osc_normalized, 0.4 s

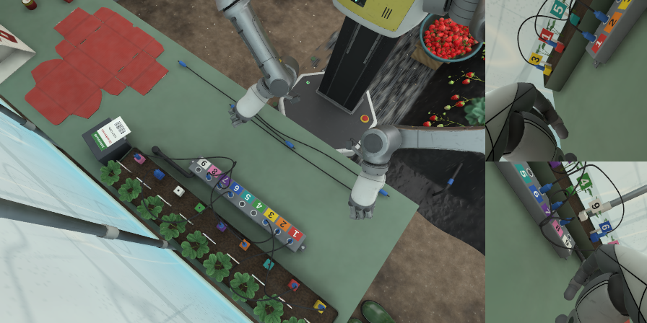R 587 -138 906, 2 -44 -90, 100 -4 4, 11, tips 17 32 122, 18 70 124, 7 47 80, -11 44 71. L 603 347 908, 2 46 -89, -99 -10 -8, 10, tips 17 -32 122, 18 -70 124, 7 -47 80, -11 -43 71. Base. Camera 932 191 1817, -23 -23 -95, -63 78 -3

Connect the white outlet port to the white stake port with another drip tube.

[-0.245, -0.354, -0.250, -0.422, 0.045, 0.057, 0.80, 0.000, 0.000, 0.000, 0.000, 0.000, 0.000, 0.000, 0.000, 0.000, 0.000, 0.000, 0.000, -0.329, -0.098, -0.240, 0.395, 0.103, -0.123, 0.81, 0.000, 0.000, 0.000, 0.000, 0.000, 0.000, 0.000, 0.000, 0.000, 0.000, 0.000, 0.000, 0.000, 0.000, 0.000]
